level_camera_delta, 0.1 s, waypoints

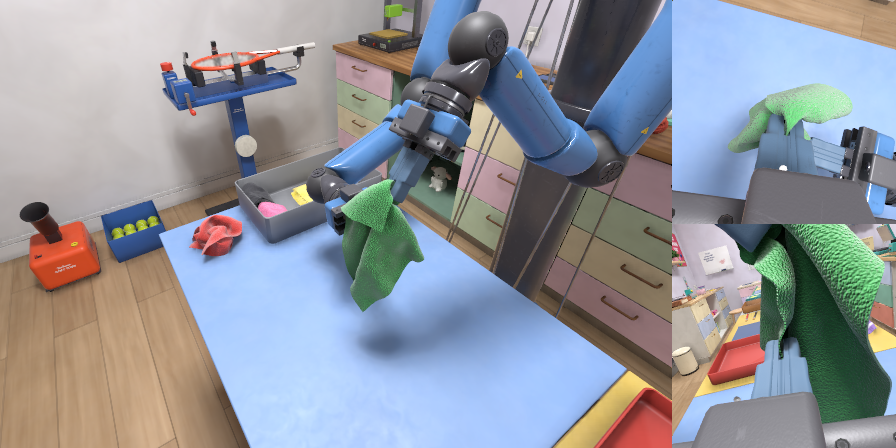R 66 391 470, 47 -11 -87, -88 6 -48, 2. L 78 295 451, -48 79 -37, -61 0 79, 3. Base. Camera 607, -2 62 79, 100 3 0

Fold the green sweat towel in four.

R498498503501504505498 L500500499500501501502 B500500500
